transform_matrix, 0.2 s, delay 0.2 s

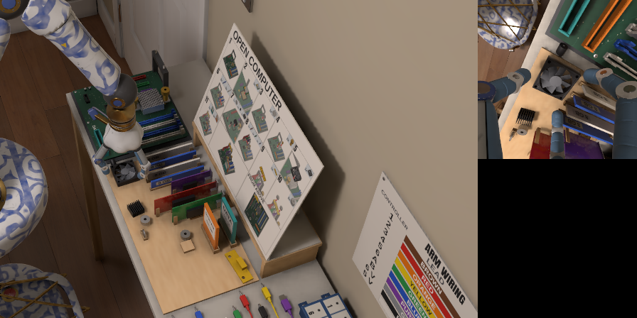R 416 18 50, 0 0 -100, 100 0 0, 77, tips 0 -47 147, 40 23 147, -40 23 147. Base. Camera 121 -1083 1516, 29 55 -78, 91 -40 6
matrix: 0.000 1.000 -0.001 0.416 1.000 0.000 0.004 0.018 0.004 -0.001 -1.000 0.050; gripper: 0.077; thumb: 0.000 -0.047 0.147; index: 0.040 0.023 0.147; middle: -0.040 0.023 0.147
base: 0.000 0.000 0.000

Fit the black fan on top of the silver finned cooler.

matrix: 0.002 1.000 -0.001 0.416 1.000 -0.002 0.003 0.019 0.003 -0.001 -1.000 0.047; gripper: 0.078; index: 0.040 0.024 0.147; middle: -0.041 0.024 0.147
